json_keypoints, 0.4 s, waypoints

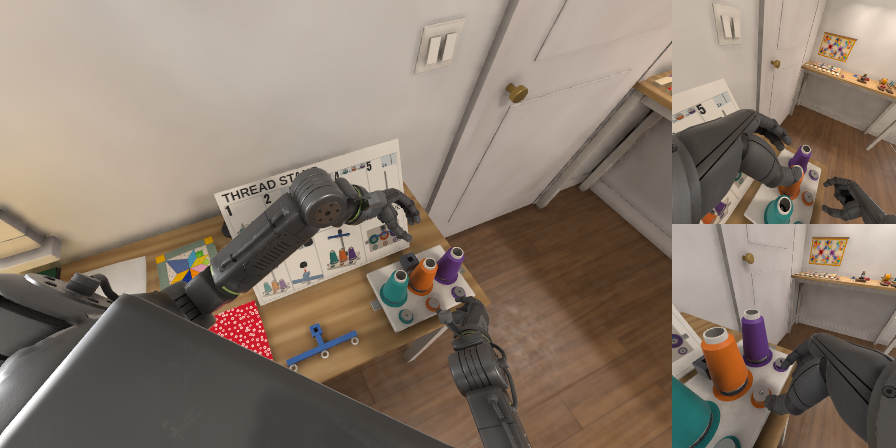R 426 -114 79, 37 47 -80, 79 -61 1, 26, tips 12 13 104, 13 65 105, 5 36 62, -8 34 56, -18 33 50. L 457 24 268, -7 -75 -66, -99 -1 11, 30, tips 13 -18 105, 20 -61 105, 5 -61 105, -8 -34 56, -18 -33 50. Base. Head 23 56. Camera 118 28 741, 51 22 -83, 39 -92 0
{"right": {"points": [381.3, -170.3, 175.0, 408.2, -99.8, 79.0, 444.1, -127.8, 79.2], "thumb": [11.9, 12.8, 104.4], "index": [12.6, 65.5, 105.1], "middle": [5.4, 36.5, 62.4], "ring": [-8.3, 33.5, 55.6], "little": [-18.0, 33.1, 50.3]}, "left": {"points": [465.1, 114.0, 346.6, 432.0, 23.8, 270.4, 482.2, 24.1, 265.0], "thumb": [12.6, -17.6, 104.7], "index": [20.1, -60.5, 105.3], "middle": [5.5, -60.9, 105.0], "ring": [-8.0, -33.8, 55.7], "little": [-17.9, -32.6, 49.9]}, "base": [0.0, 0.0, 0.000], "head": [0.400, 0.976]}

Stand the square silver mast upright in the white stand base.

{"right": {"points": [380.8, -178.2, 200.4, 408.7, -106.8, 105.4, 444.3, -134.8, 105.5], "thumb": [12.3, 12.7, 104.4], "index": [12.6, 65.3, 105.1], "middle": [5.4, 36.4, 62.7], "ring": [-8.4, 33.6, 55.8], "little": [-17.8, 33.1, 50.4]}, "left": {"points": [409.1, 284.7, 323.9, 374.3, 178.7, 274.2, 417.4, 180.8, 260.4], "thumb": [12.6, -20.9, 104.2], "index": [20.1, -57.5, 105.3], "middle": [5.5, -58.7, 105.0], "ring": [-9.0, -33.8, 55.7], "little": [-17.5, -32.6, 49.1]}, "base": [0.1, -0.1, 0.000]}
